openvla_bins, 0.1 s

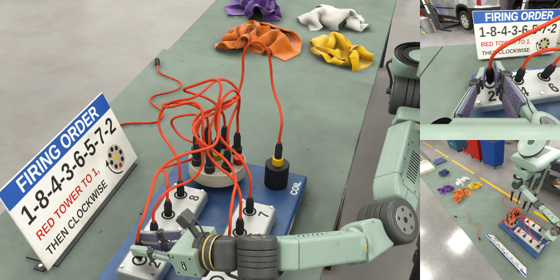R -126 202 1107, -84 3 55, 47 -49 74, 16. Base. Camera 911, 0 -82 -57

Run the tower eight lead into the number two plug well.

128 129 128 128 128 128 0 128 128 128
